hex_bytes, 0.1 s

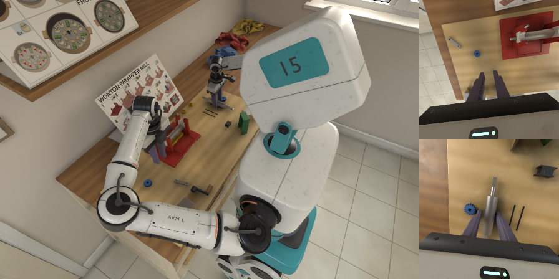R 44 884 1008, 5 100 9, -52 10 -85, 42. L -188 724 516, 0 100 0, 52 0 86, 26. Base. Camera 1773, 0 77 64, 100 0 0

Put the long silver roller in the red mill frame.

800800800800800800D31800800800800800800CB3800800800
